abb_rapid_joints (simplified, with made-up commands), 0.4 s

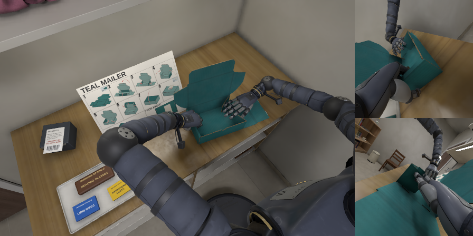R joints 50 36 -70 52 139 -79 -112, 512 -159 -9, -10 53 -84, -20 82 54, 29, tips 54 104 75, 27 144 97, 4 153 102, -18 145 97, -40 123 85. L joints 99 29 -141 91 4 17 62, 525 82 27, 20 -11 -97, 4 99 -10, 22, tips 16 -33 124, 21 -70 126, 4 -70 126, -13 -69 122, -28 -67 110. Torso joints 759. Base. Camera 145 311 870, 47 -19 -86, -39 -92 -1
T_ROB_R: MoveAbsJ [50.4,35.6,-70.1,52.2,139.3,-79.3,-111.8], v10, fine, tool0;
T_ROB_R: g_MoveTo 29.5;
T_ROB_R: Set_thumb [54.4,104.0,74.5];
T_ROB_R: Set_index [26.7,143.5,96.8];
T_ROB_R: Set_middle [4.1,153.4,102.1];
T_ROB_R: Set_ring [-17.7,144.6,97.3];
T_ROB_R: Set_little [-40.0,122.6,84.8];
T_ROB_L: MoveAbsJ [99.2,28.6,-141.1,91.5,3.9,16.7,61.8], v10, fine, tool0;
T_ROB_L: g_MoveTo 21.8;
T_ROB_L: Set_thumb [15.5,-33.3,124.3];
T_ROB_L: Set_index [20.6,-70.4,125.6];
T_ROB_L: Set_middle [4.1,-70.0,125.6];
T_ROB_L: Set_ring [-12.5,-68.9,121.9];
T_ROB_L: Set_little [-27.5,-66.9,109.8];
Set_torso [758.6];
Set_base [0.0,0.0,0.0];

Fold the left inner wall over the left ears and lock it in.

T_ROB_R: MoveAbsJ [50.2,35.7,-70.5,52.6,138.4,-78.4,-112.2], v20, fine, tool0;
T_ROB_R: g_MoveTo 24.8;
T_ROB_R: Set_thumb [54.4,104.4,73.4];
T_ROB_R: Set_index [29.7,135.6,104.6];
T_ROB_R: Set_middle [4.1,153.5,101.9];
T_ROB_R: Set_ring [-17.8,144.6,97.5];
T_ROB_R: Set_little [-40.2,122.5,85.4];
T_ROB_L: MoveAbsJ [99.5,29.2,-141.2,91.5,3.8,17.0,61.8], v20, fine, tool0;
T_ROB_L: g_MoveTo 15.3;
T_ROB_L: Set_thumb [15.2,-38.6,124.3];
T_ROB_L: Set_index [20.5,-69.7,125.4];
T_ROB_L: Set_middle [4.3,-68.8,125.0];
T_ROB_L: Set_ring [-12.4,-67.3,121.4];
T_ROB_L: Set_little [-27.8,-65.7,109.6];
